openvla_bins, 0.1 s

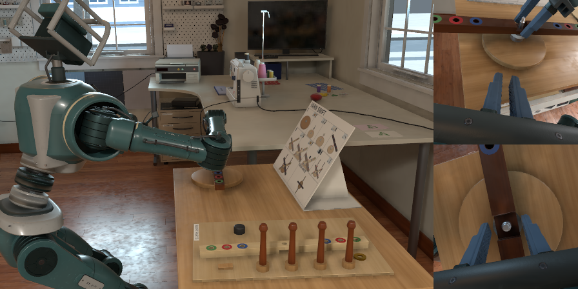R -2 70 1712, 0 75 66, 100 -4 4, 46. L -172 28 1785, 82 56 -11, -30 27 -91, 12. Base. Camera 625, -1 -96 -29

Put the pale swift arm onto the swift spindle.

128 126 128 128 128 128 106 128 128 128 128 128 128 27 128 128 128
